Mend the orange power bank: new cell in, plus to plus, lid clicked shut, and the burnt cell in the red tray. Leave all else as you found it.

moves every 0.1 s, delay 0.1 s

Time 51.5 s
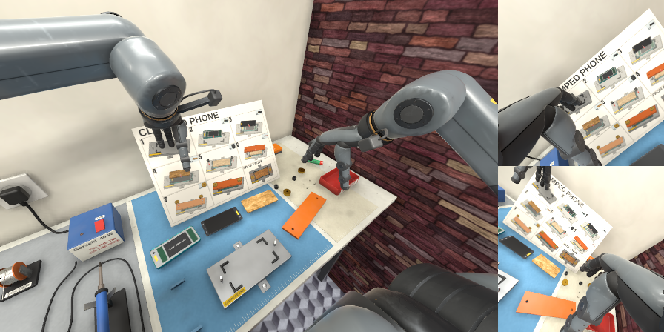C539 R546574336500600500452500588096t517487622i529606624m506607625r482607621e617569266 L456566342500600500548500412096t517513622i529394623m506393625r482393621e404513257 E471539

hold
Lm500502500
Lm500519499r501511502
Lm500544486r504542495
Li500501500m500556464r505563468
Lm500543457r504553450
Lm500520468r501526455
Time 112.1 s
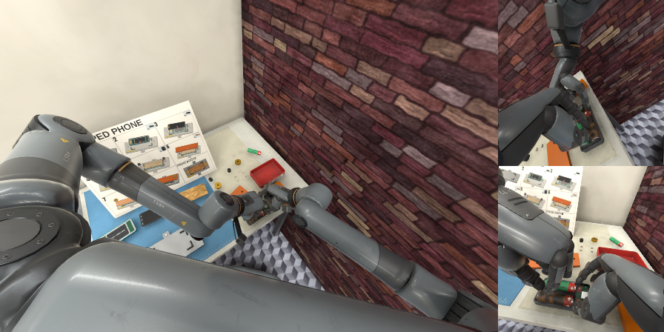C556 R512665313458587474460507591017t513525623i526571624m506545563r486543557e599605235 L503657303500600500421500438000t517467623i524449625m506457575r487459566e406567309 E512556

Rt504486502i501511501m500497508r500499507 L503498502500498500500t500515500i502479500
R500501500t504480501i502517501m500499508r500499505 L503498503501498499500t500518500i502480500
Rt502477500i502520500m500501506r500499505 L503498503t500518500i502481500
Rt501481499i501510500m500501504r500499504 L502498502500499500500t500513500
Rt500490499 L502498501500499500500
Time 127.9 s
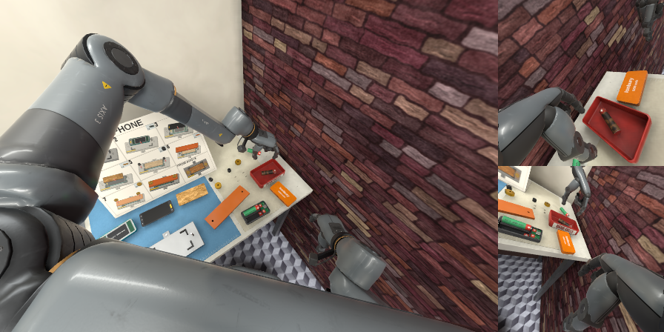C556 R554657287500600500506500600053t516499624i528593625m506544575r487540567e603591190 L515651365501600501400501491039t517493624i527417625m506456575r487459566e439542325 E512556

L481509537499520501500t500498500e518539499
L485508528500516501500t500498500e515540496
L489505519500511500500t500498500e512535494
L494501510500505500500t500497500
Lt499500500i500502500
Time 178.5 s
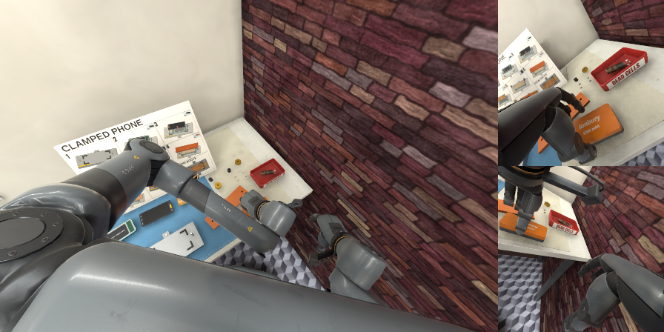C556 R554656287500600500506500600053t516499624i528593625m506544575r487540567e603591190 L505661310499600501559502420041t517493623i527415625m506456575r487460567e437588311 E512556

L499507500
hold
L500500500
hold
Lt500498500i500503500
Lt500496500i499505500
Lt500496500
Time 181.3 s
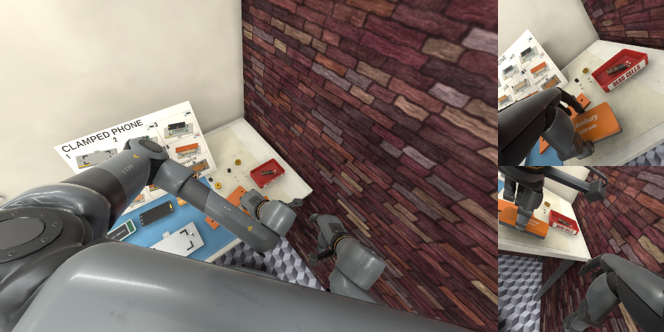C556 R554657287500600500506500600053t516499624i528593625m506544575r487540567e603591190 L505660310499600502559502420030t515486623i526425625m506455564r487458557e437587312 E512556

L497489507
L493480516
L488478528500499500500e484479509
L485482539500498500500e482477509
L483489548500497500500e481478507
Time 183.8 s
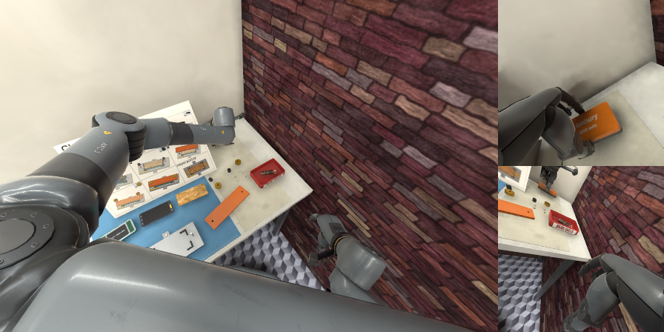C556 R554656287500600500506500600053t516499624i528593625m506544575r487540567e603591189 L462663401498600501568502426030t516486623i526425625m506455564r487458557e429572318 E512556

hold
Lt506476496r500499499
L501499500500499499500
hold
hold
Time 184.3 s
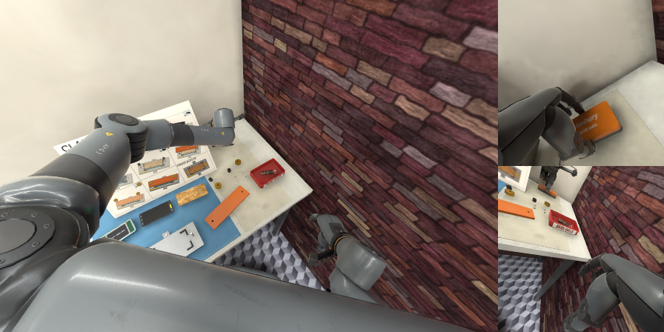C556 R554656287500600500506500600053t516499624i528593625m506544575r487540567e603591189 L462664401499600501568502427030t518487624i526425625m506455564r486457556e430573317 E512556

L500502500
L500503500
L500502499t503476496
hold
hold
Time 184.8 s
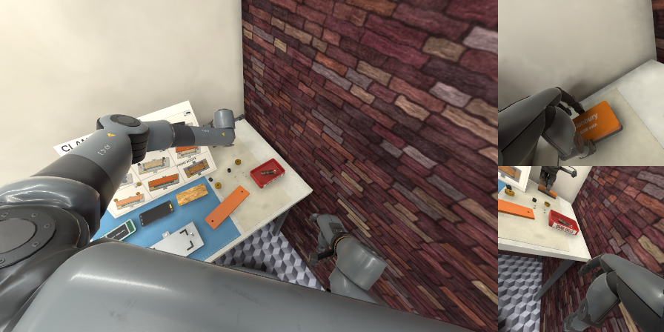C556 R554656287500600500506500600053t516499624i528593625m506544575r487540567e603591189 L462665401499600501568502427030t518487624i526425625m506455564r486457556e430574317 E512556

L500500500
hold
L500500500
L500501500
L500503500
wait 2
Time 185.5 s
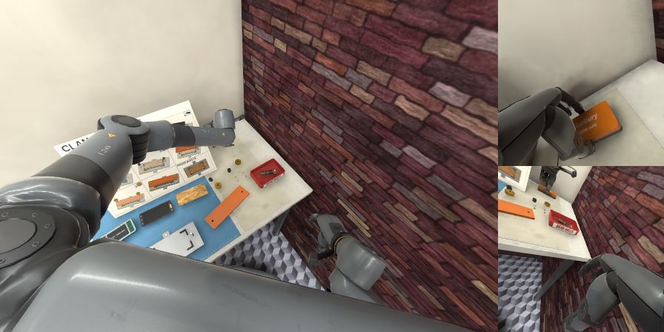C556 R554656287500600500506500600053t516499624i528593625m506544575r487540567e603591190 L462665401499600501568502427030t517487624i526425625m506455564r486457556e431574318 E512556

hold
L500501500t501488499i499511498
L499500500t501500500i500500501
Lt500501500i500499500
Lt500502500i500499500
Lt500502500i500498499
Lt500502500i500498500
Lt500507500i501491500m500501504r500502504
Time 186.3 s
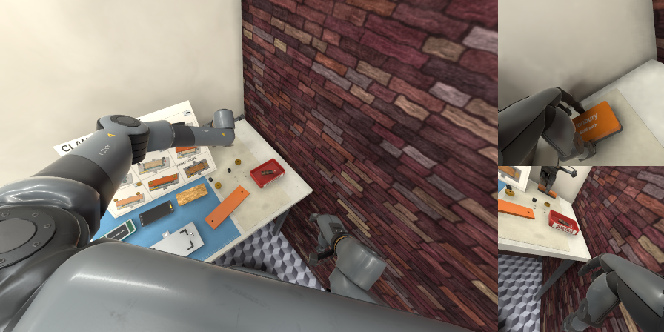C556 R554656287500600500506500600053t516499624i528593625m506544575r487540567e603591190 L462665401499600501568502427035t517490624i526422625m506455564r486457556e430574317 E512556

Li501490500m500500506r500503506
Lt500504500m500500506r500502507
Li500497500m500500506r500501506
Lm500501505r500500505
Lm500501504
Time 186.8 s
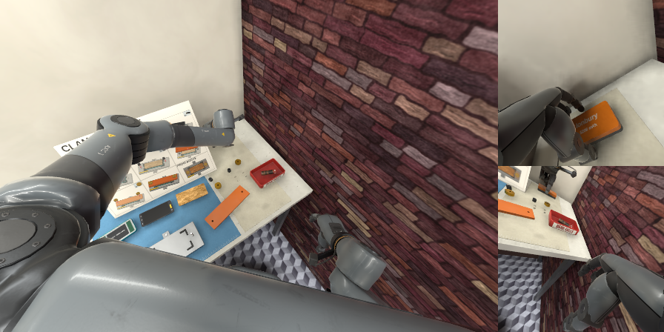C556 R554656287500600500506500600053t516499624i528593625m506544575r487540567e603591190 L462665401499600501568502427045t517495624i527412625m506456571r487460564e430574317 E512556

L501498500
L501488500
L501476499e489483503
L504469495
L509469490
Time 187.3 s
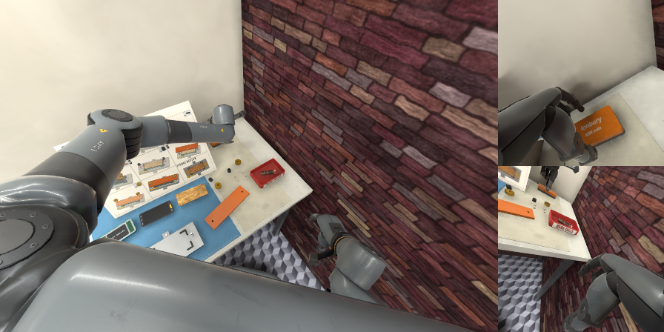C556 R554657287500600500506500600053t516499624i528593625m506544575r487540567e603591189 L462658401499600502568502427044t517495624i527412625m506457574r487460566e428571318 E512556

L519474479
L527479468
L531485461e494492500
L531490457e498495501
L528494457e501499501
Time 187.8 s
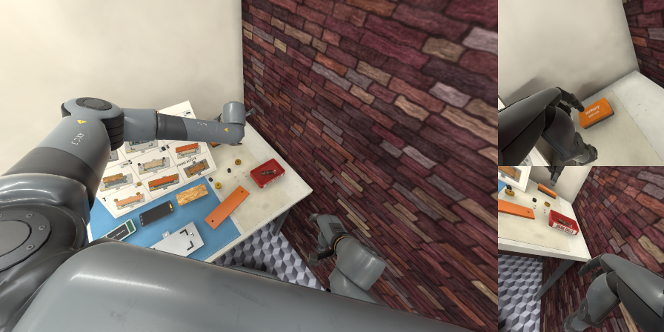C556 R554657287500600500506500600053t516499624i528593625m506544575r487540567e603591190 L474646386499600502568502427044t517495624i527412625m506457574r487460566e422564318 E512556

L524497461
L518500469
L512500479
L506500489
hold
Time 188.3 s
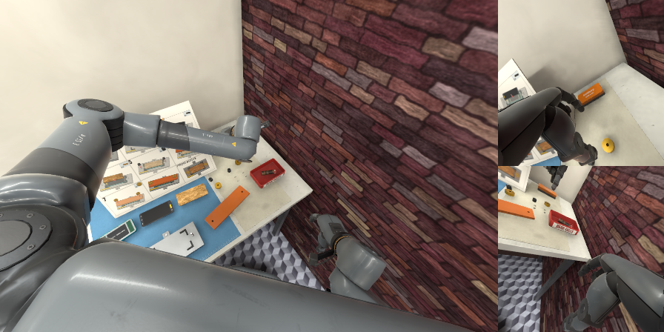C556 R554657287500600500506500600053t516499624i528593625m506544575r487540567e603591190 L484645369499600502568502427044t517495624i527412625m506457574r487460566e422565318 E512556

hold
hold
hold
hold
hold
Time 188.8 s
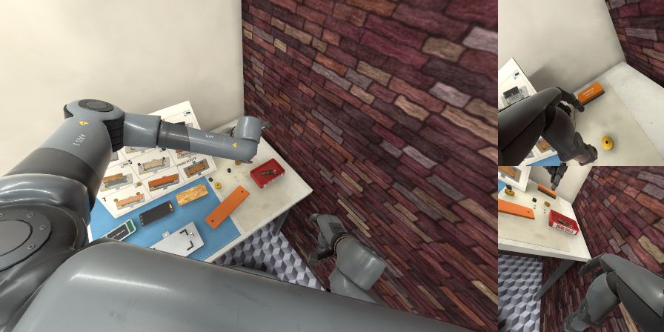C556 R554657287500600500506500600053t516499624i528593625m506544575r487540567e603591190 L484645369499600501568502427044t517495624i527412625m506457574r487460566e422565318 E512556

hold
hold
hold
hold
hold
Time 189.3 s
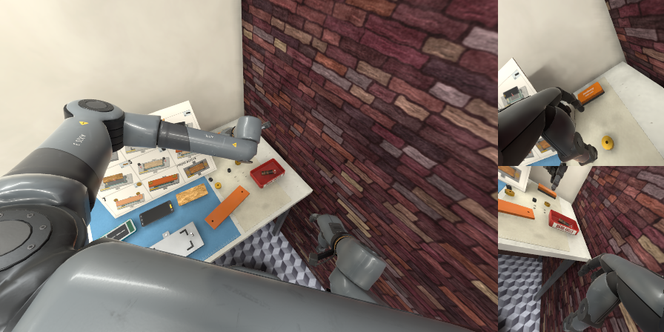C556 R554657287500600500506500600053t516499624i528593625m506544575r487540567e603591190 L484645369499600501568502427044t517495624i527412625m506457574r487460566e422565318 E512556

done
